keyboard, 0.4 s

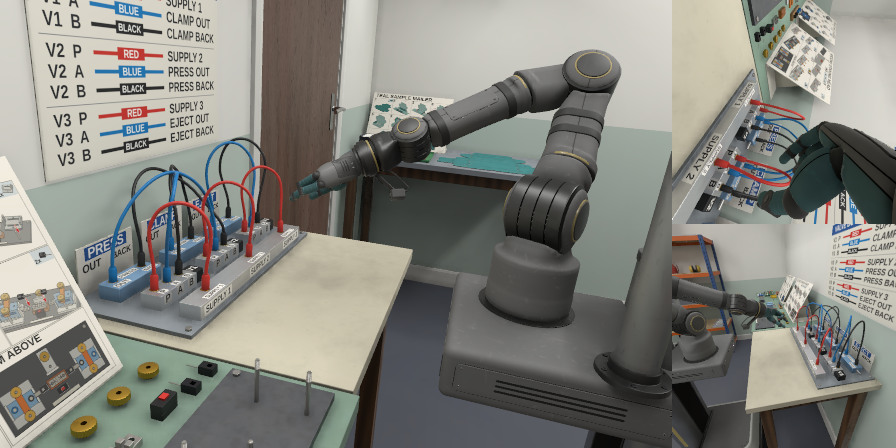R -41 235 866, -64 62 46, -65 -10 -76, 24, tips 12 14 104, 13 65 105, 5 37 62. Base. Camera 402, 2 31 95, 100 -7 0

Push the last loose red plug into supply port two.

> d3 f2 s2 z2
